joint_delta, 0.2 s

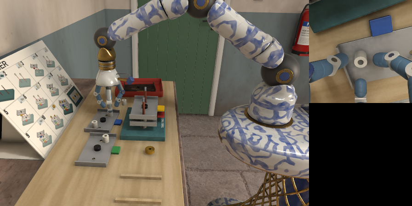R joints 8 48 5 71 -4 62 -44, 633 -52 62, 0 0 -100, 75 66 0, 38, tips 0 -27 146, 24 14 146, -23 14 146. Torso joints 526. Base. Camera 440 758 487, 3 -89 -45, -100 -4 2

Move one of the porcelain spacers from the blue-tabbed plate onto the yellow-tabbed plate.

R500499500503500494500501t500500500i500500500m500500500 B500500500
